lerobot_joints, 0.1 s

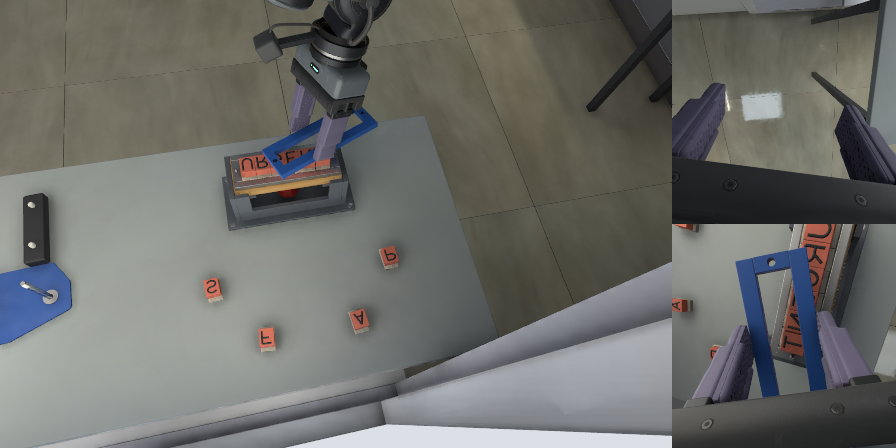R joints -27 53 -23 124 -34 -78 -13, 237 -348 989, 20 -34 -92, -98 -12 -17, 55. L joints 79 28 -94 93 -71 -13 -57, 505 92 1130, 11 -13 -99, -49 -87 6, 94. Torso joints 681. Base. Camera 564 -507 1536, -33 22 -92, 45 89 5
{"right_j1.pos": -26.6, "right_j2.pos": 52.6, "right_j3.pos": -22.6, "right_j4.pos": 124.3, "right_j5.pos": -34.5, "right_j6.pos": -78.3, "right_j7.pos": -13.1, "right_grip.pos": 58, "left_j1.pos": 78.6, "left_j2.pos": 28.0, "left_j3.pos": -93.9, "left_j4.pos": 92.6, "left_j5.pos": -71.5, "left_j6.pos": -12.8, "left_j7.pos": -57.0, "left_grip.pos": 100, "t1.pos": 681.4, "forward.pos": 0.0, "left.pos": 0.0, "turn_left.pos": 0.0}

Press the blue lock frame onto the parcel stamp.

{"right_j1.pos": -33.2, "right_j2.pos": 50.2, "right_j3.pos": -14.3, "right_j4.pos": 124.2, "right_j5.pos": -33.8, "right_j6.pos": -78.9, "right_j7.pos": -9.9, "right_grip.pos": 48, "left_j1.pos": 78.6, "left_j2.pos": 28.0, "left_j3.pos": -93.9, "left_j4.pos": 92.6, "left_j5.pos": -71.5, "left_j6.pos": -12.8, "left_j7.pos": -57.0, "left_grip.pos": 100, "t1.pos": 681.4, "forward.pos": 0.0, "left.pos": -0.1, "turn_left.pos": 0.0}
